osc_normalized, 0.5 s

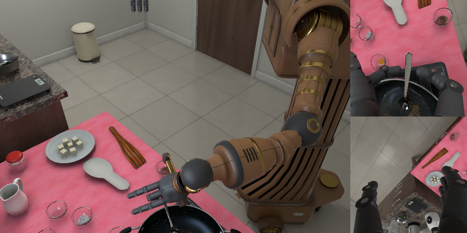R 666 33 528, 0 0 -100, 0 100 0, 126, tips 0 -75 145, 23 74 147, 0 74 147, -23 74 147. L 559 635 150, 41 -35 -84, -85 -49 -21, 27, tips 0 23 129, 23 -101 131, 0 -21 131, -23 -100 132. Camera 488 1209 921, 4 -78 -63, -100 -4 -1

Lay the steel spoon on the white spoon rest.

[0.007, -0.017, 0.001, 0.000, 0.000, -0.003, -1.00, 0.000, 0.000, 0.000, 0.000, 0.000, 0.000, 0.000, 0.000, 0.000, 0.000, 0.000, 0.000, -0.011, 0.057, -0.050, 0.028, 0.300, -0.144, 0.57, 0.000, 0.000, 0.000, 0.000, 0.000, 0.000, 0.000, 0.000, 0.000, 0.000, -0.008, -0.009]
